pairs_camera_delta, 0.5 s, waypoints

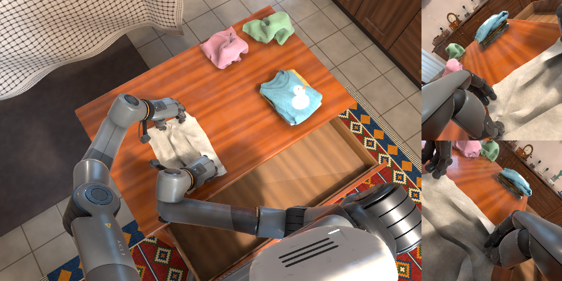R -30 105 1090, 1 35 93, 76 -61 22, 0, tips 17 46 121, 24 56 125, 6 55 124, -13 50 121. L -129 -58 1137, 3 35 94, -85 51 -16, 41, tips 16 -18 124, 26 -76 125, 6 -76 125, -15 -76 121. Base. Camera 1834, -1 -36 -93

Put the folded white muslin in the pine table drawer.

R: position x=+0 y=+0 z=+0 thumb thumb_x=+4 thumb_y=+23 thumb_z=-13 index index_x=-2 index_y=-19 index_z=-9 middle middle_x=+0 middle_y=-8 middle_z=-4 ring ring_x=+0 ring_y=+1 ring_z=+0 | L: position x=+0 y=+2 z=+3 rotation rx=+0.0 ry=-0.1 rz=+0.0 grip=+5 thumb thumb_x=+0 thumb_y=+2 thumb_z=+0 index index_x=+0 index_y=-2 index_z=+0 middle middle_x=+0 middle_y=-2 middle_z=+0 ring ring_x=-1 ring_y=-3 ring_z=+0
